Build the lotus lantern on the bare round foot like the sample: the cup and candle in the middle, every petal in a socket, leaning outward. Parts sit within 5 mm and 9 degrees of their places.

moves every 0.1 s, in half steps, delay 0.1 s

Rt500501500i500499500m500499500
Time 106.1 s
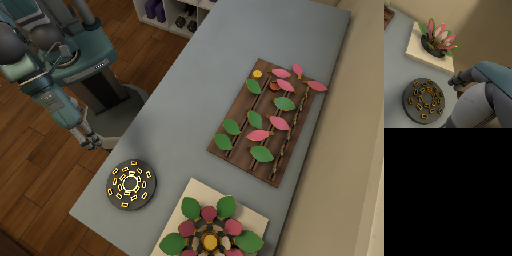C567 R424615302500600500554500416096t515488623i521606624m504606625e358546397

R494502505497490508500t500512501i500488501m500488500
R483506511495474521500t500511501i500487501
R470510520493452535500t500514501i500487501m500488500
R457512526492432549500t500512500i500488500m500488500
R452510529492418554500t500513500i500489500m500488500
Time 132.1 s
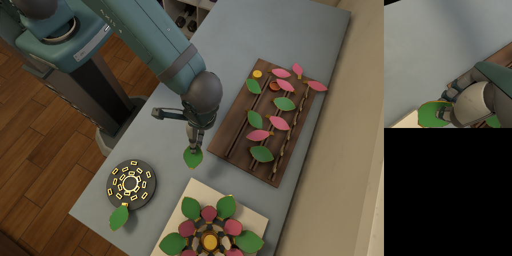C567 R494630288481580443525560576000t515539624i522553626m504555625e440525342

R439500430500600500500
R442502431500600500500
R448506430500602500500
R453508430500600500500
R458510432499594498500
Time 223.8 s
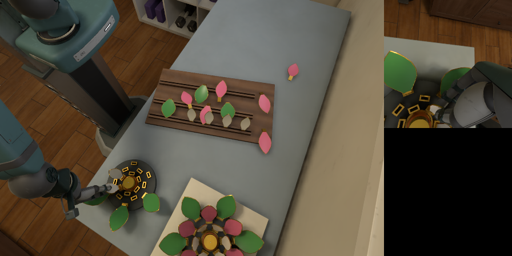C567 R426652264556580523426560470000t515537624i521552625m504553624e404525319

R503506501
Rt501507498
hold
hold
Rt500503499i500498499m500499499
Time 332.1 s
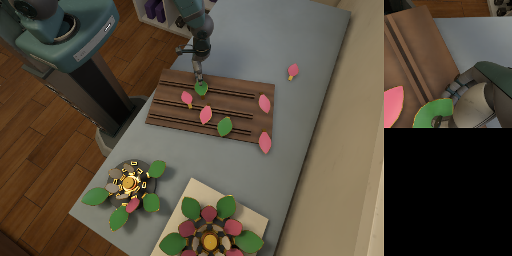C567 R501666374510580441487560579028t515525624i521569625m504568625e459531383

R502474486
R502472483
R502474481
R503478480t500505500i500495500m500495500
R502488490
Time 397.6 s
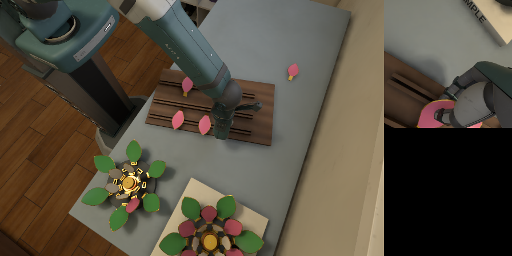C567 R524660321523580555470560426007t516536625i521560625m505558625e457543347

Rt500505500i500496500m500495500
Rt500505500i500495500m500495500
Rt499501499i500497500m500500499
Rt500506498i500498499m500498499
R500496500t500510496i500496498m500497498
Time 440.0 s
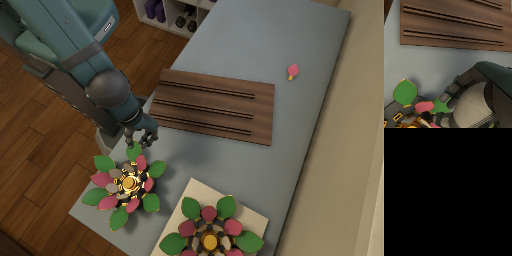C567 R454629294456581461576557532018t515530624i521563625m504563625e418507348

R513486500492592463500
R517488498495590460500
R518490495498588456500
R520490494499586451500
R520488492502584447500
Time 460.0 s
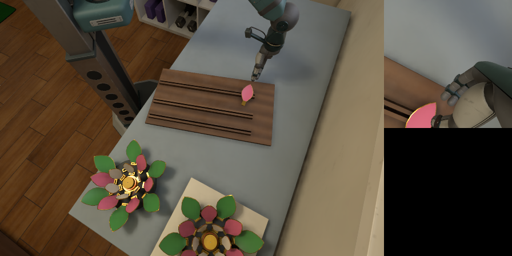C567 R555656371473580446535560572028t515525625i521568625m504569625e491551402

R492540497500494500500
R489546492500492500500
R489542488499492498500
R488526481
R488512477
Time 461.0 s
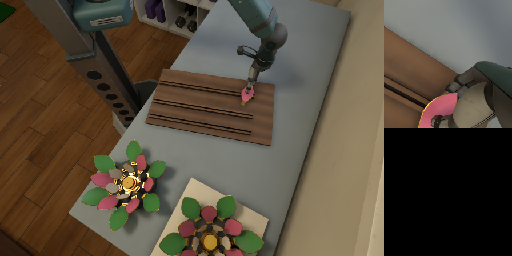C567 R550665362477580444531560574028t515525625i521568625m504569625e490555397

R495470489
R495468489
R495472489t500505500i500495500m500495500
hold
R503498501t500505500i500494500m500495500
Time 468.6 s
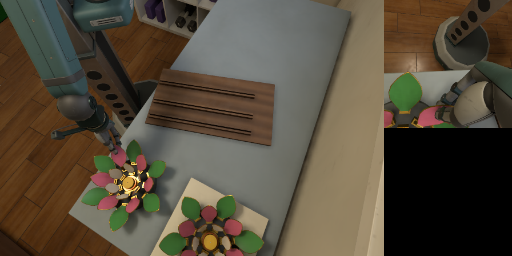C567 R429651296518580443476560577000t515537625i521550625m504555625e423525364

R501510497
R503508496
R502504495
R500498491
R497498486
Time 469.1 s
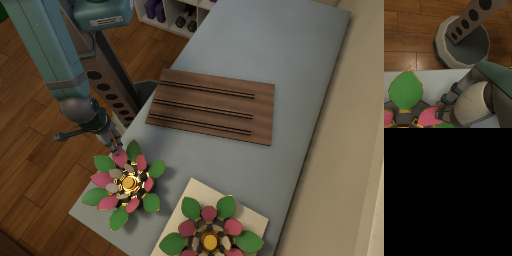C567 R429652296518580443476560576000t515538625i521550625m504555625e423527363

R496498484
R496500484
R499504485
R499508489
R499508494
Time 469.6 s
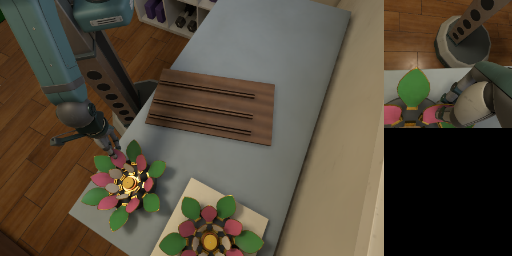C567 R429652292518580443476560577000t515538625i521550625m504555625e423528361

R501506497
hold
hold
hold
R499494498
R499486498
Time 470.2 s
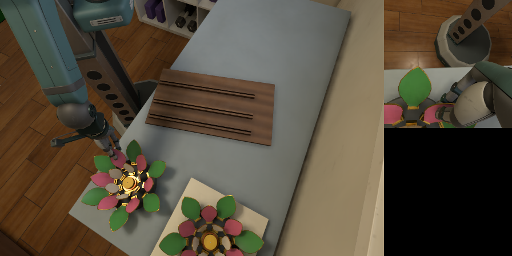C567 R429652292518580443476560576000t515538624i521550625m504555625e423529361

R500488500
hold
hold
hold
R499500503
R499502507
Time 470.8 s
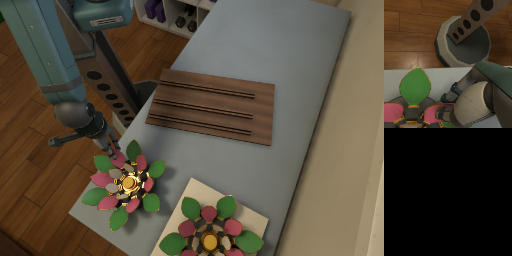C567 R429651292518580443476560577000t515538624i521550626m504555625e423527362

R500506504
R500508500
R501510497
R501508497
R501506497
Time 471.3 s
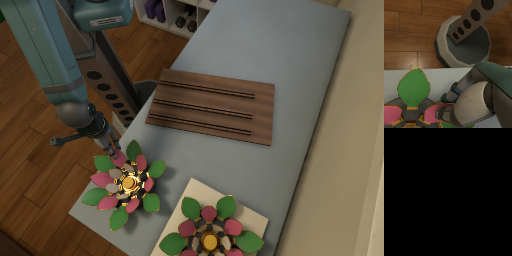C567 R429652292518580443476560577000t515538624i521550626m504555625e423528361

R502504495t504510497i499498498m500498499
R501502493
R500502491
R498502492
R499504494
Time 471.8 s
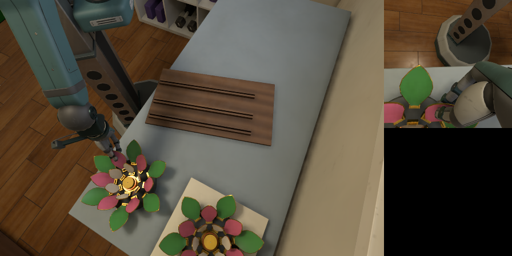C567 R429653291518580443476560577000t515538625i521551626m504555625e423530360

R501506497
R500508500
hold
R500502500
hold
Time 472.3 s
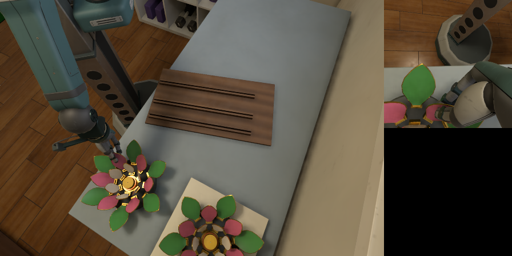C567 R429655290518580443476560577000t516538625i521551626m504554625e423531359

hold
Rt501505499i500499500
Rt499500500i500501500m500500501
Rt500498500i500502501m500502500
Rt500496500i500505501m500505500
Rt501493499i500514501m500507499
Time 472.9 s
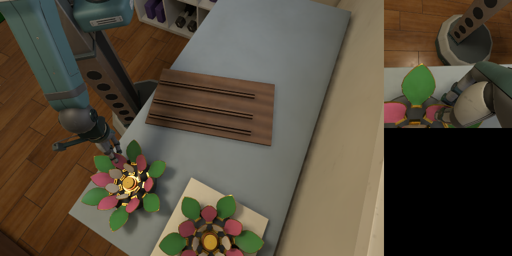C567 R429655290518580443476560577002t515536625i521551626m504555625e423531359

Ri500515499m500505500
Rt500498500i500510499
Rt500501500i500502499
R496490506t499500500i501500500m500503500
R493472517t500499500
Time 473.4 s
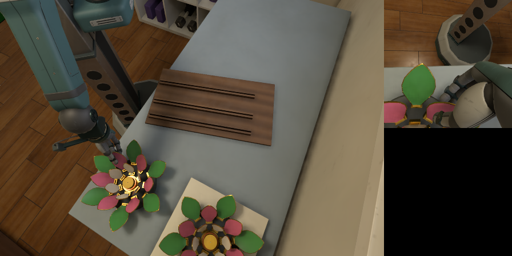C567 R429654290518580443476560577016t515531624i521563626m504561625e423531359

R492456524500498500500t500493500i500506500m500508501
R497444524500494500500i500506500
R528452519497474499500m500505500
R579472509496444500500
R617488505494422501500
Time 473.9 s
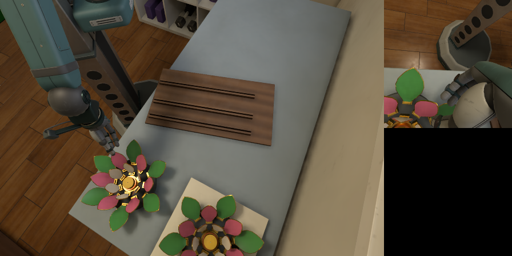C567 R432643296526579445466561572029t515525624i521569626m504569625e422522367

R631494505494412501500
R633496510492410502500
R633496513492410502500
R634496516492410502500
R634498521490410503500
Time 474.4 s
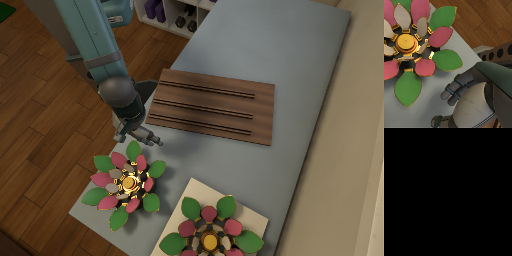C567 R468642299559577476426563521029t515525624i521569626m504569625e436522369

R634500525490410503500
R636500529490408503500
R637504531488404504500
R638508532487402505500
R639516534487402505500
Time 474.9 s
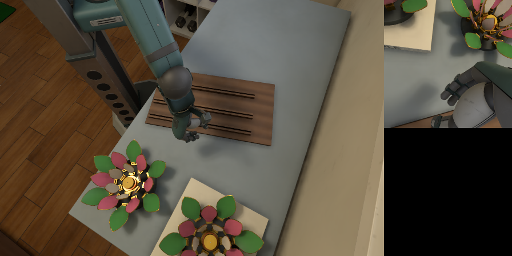C567 R504642309557579522436560452029t515525624i521569626m504569625e451527372

R639526534484402504500
R624546531484412504500
R596574525488430504500
R560588516492456502500
R528582506496482500500
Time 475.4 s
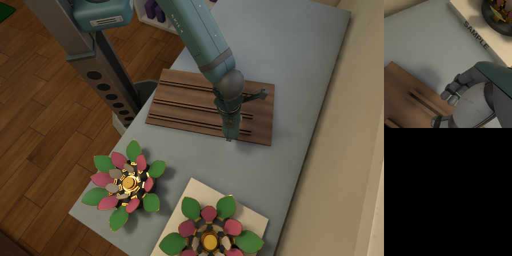C567 R533655318526585547488551415029t515525624i521569626m504569625e468544372

R508560507497496499500
R504538516499500498500
R510520529500496500500
R519508542501492502500
R526504554502488504500
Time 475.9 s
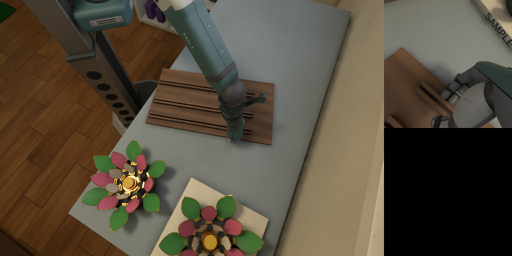C567 R536666322523585547494550413031t515525624i521571626m504571625e472554371

R529502561502488504500m500498500
R527502561502488504500i500497499
R525502561502486504500m500497500
R523502562503486505500i500496499
R521500563503486505500m500497500
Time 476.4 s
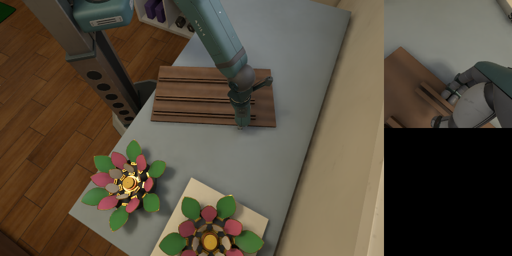C567 R542667336515585551503551414031t515524624i521571625m504571626e477552377

R520500564502486504500
R519500562502488504500m500496499
R517500563503488505500i499497500
R517500563503486505500
R513500565502486504500i500497500
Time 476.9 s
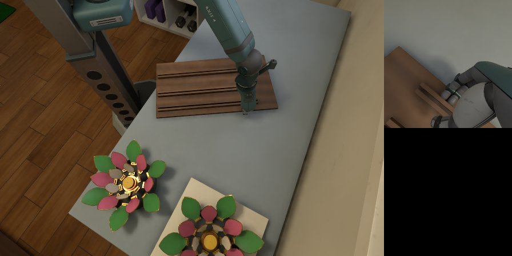C567 R547667352506584554512553416030t515524624i521569625m504570626e481549384

R511500564502486504500i500497500
R511500562502488504500
R509500556502490504500
R506500542502492504500m501497499
R500500522i500498499
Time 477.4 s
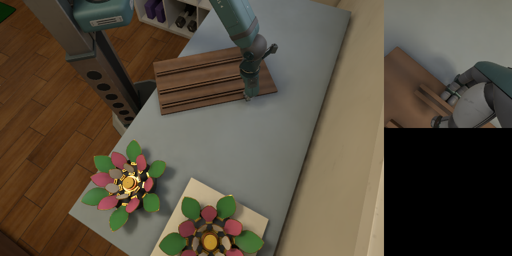C567 R549666367497584555520554418029t515524624i521568626m504569625e484547391

hold
Ri500499499
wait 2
R500500500i501500500m499498499
R501488497i500501501
R502466490m499499500
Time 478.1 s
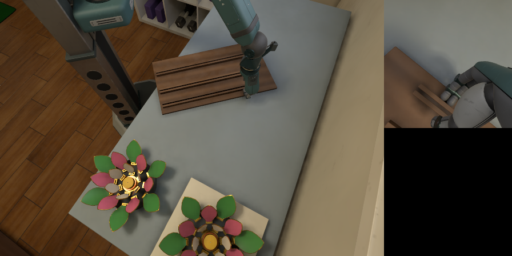C567 R549667368496583555520555419028t515524624i521567625m505568625e484547392

R498440487500496500500i500501500m500501500
R490424494498488501500m500502501
R465434516497464504500m500502501
R430464543495428507500
R406488557493402508500m500501500
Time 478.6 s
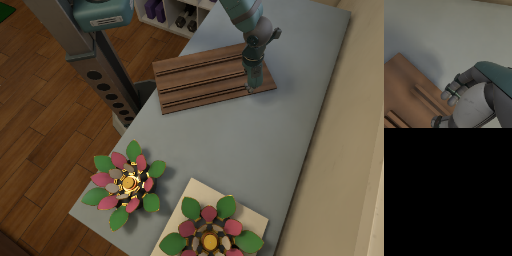C567 R546652368489584553530554421029t515524624i521569625m504568625e480536394

R397498558493394508500
R397500553495394507500
R399500548496394509500
R403500543496394509500
R407500539496394506500
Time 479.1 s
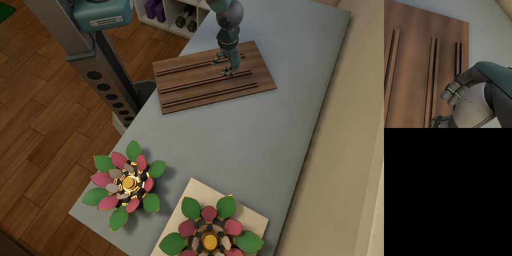C567 R518651380448584516580554473029t515524624i521569625m504569625e471522401

R413500536496392506500
R416500534497392508500
R422502531497394508500
R428502530498394505500
R433504532498394505500
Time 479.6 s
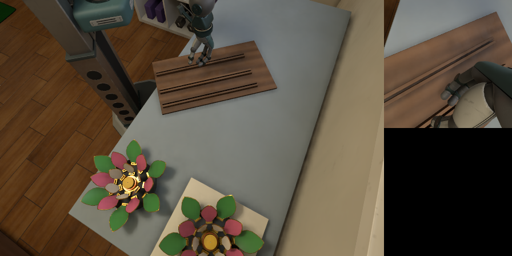C567 R495651387456581462565559548029t515524624i521569625m504569625e464513407

R437506535498394505500
R443516538500394504500
R449528537501398506500
R464544530500422504500
R482560514501462502500
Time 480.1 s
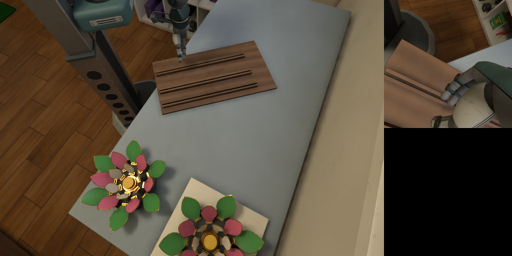C567 R480654395504580440496561579029t515524624i521569625m504569625e462510412

R497560499
R504544487500498500500
R505522470500496500500
R510508450500490500500
R518502434500486500500
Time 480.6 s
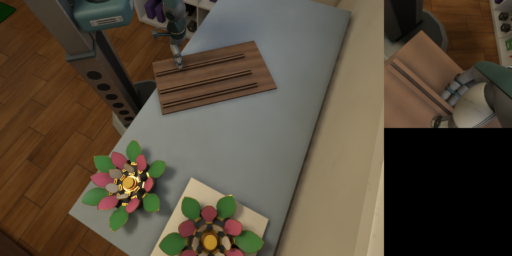C567 R479666395515580442481560577031t515524624i521570625m504571625e472519407

R522500426500484500500m500497500
R522500426499484498500
R525500426499482498500
R528500427499482498500i499498500m501496499
R530500428499484498500
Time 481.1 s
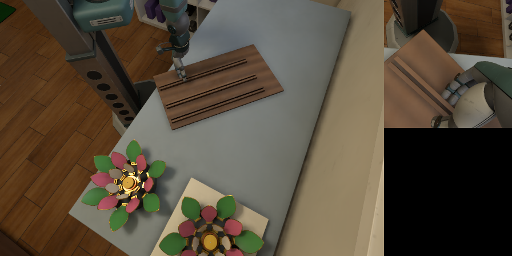C567 R484666378523580445469560574031t515524624i521571625m504571626e468521397

R531500430499484498500i499497500
R534500431499484498500m500496499
R537500432499488498500i500497500
R539500431499496498500
R539500432499502498500
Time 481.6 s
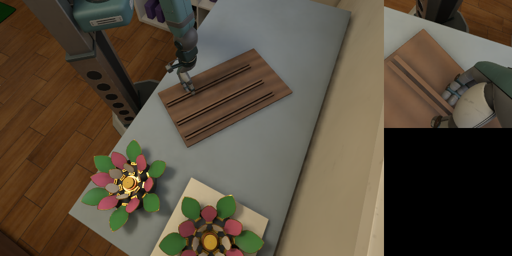C567 R492667361530580449458559569030t515524624i521570626m505570625e467525389

R542498433499506498500m500497500
R546498436499506498500i501498500
R548500437m499496500
R548500440499504498500
R549500439m499495499
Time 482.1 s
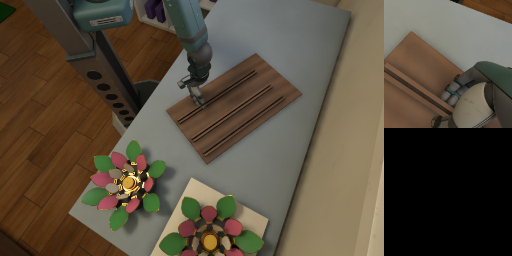C567 R502667345529581448460559570029t515524624i521568626m505570626e468531383

R552498439498504496500i500501500
R554498443i500502500
R556500447m500495498
R555500449
R552498453
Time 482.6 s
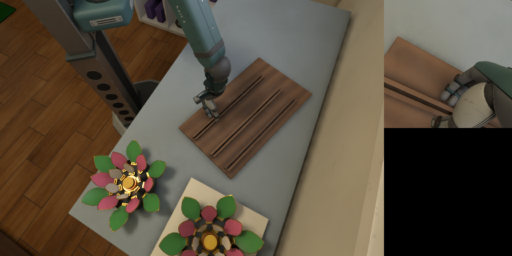C567 R515667331528581448461559571030t515524624i522569626m504569626e472541379

R549498459
R545498465
R543498469m500496499
R543498469499500498500
R542498472
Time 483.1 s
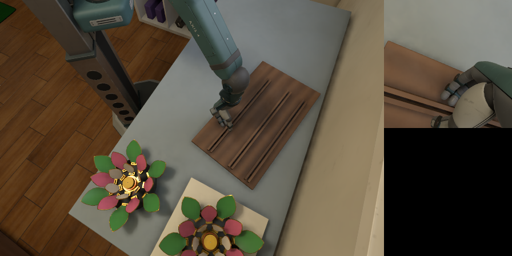C567 R526667322528580448461559571030t515524624i522569626m504569625e475551376

R532498479
R517498489
hold
R504498498499500498500
hold
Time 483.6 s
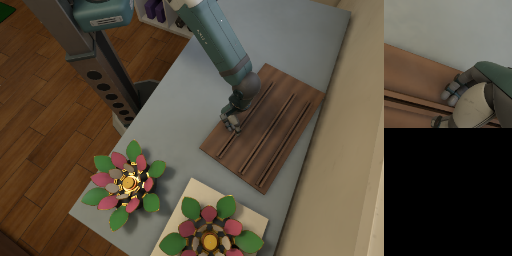C567 R532667318528580448461559570029t515524624i522569626m504569625e477558375

Rm500497500
hold
R499488503t500488500i499512500m500511500
R496466509t500477500i499524500m500524500
R488440520500506500500t500470500i499529500m500534500
R477422530500516500500t500476500i500520500
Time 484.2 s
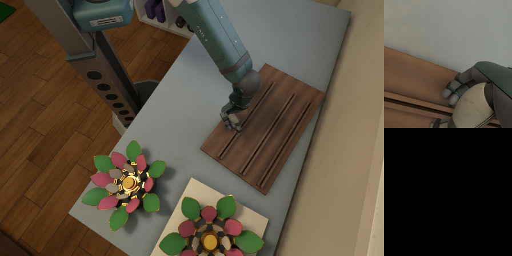C567 R532663318529580447461560570048t515515625i521579626m504577625e476554376

R458418546500534500500i500511499
R438422568500556500500i500504499
R426426583500568500500
R422426589501572502500
R425428590503572501500
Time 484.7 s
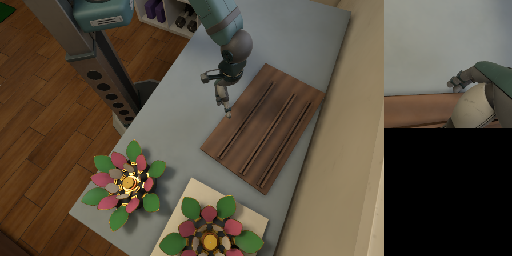C567 R519643332509579440490561579095t515492624i521601625m504602625e468528386

R429432588503570501500
R440442576503560501500
R456456559501546502500
R474472536501528502500
R488488515501512502500
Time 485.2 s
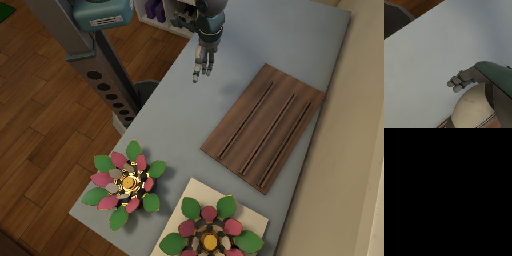C567 R501627353476580445534560572095t515492624i521602625m504602625e454509400

R497498504501504502500
hold
hold
hold
hold
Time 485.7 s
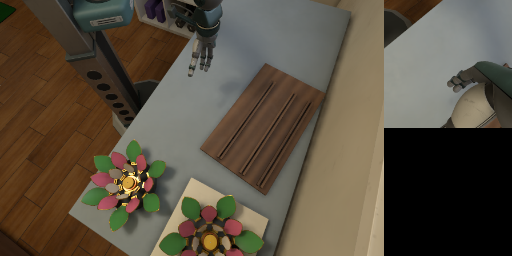C567 R499625355472580446537560571095t515492624i521602625m504602625e453508401

hold
hold
hold
hold
hold
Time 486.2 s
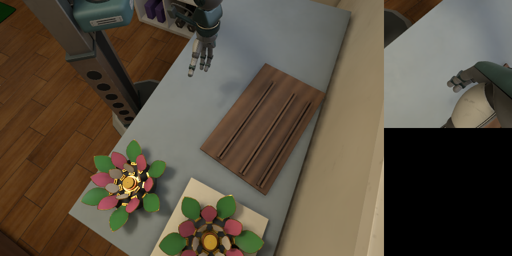C567 R499625355472580446537560571095t515492624i521602625m504602625e453508401

hold
hold
hold
hold
hold
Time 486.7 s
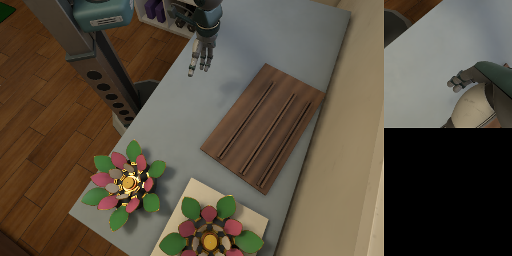C567 R499625355472580446537560571095t515492624i521602625m504602625e453508401

done
